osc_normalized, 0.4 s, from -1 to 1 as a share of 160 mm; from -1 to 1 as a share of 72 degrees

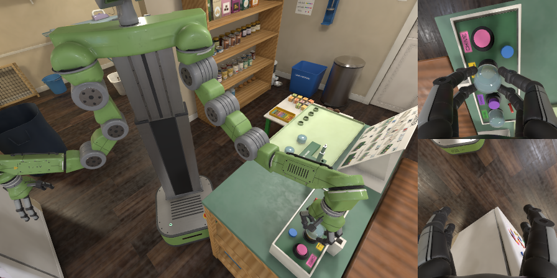R 189 -583 106, 0 0 -100, 100 -10 0, 126, tips 18 -74 147, 18 74 147, -18 74 147, -18 -74 147. L 601 463 141, 1 -1 -100, -94 -34 0, 35, tips 19 26 146, 18 -25 146, -18 -25 146, -18 26 146. Base. Camera 801 99 853, -72 11 -69, 22 97 -8

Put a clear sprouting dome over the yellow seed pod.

[0.000, 0.000, 0.000, 0.000, 0.000, 0.000, -1.00, 0.000, 0.000, 0.000, 0.000, 0.000, 0.000, 0.000, 0.000, 0.000, 0.000, 0.000, 0.000, -0.015, 0.015, -0.055, -0.062, -0.019, -0.006, 0.50, 0.000, 0.000, 0.000, 0.000, 0.000, 0.000, 0.000, 0.000, 0.000, 0.000, 0.000, 0.000, 0.000, 0.000, 0.000]
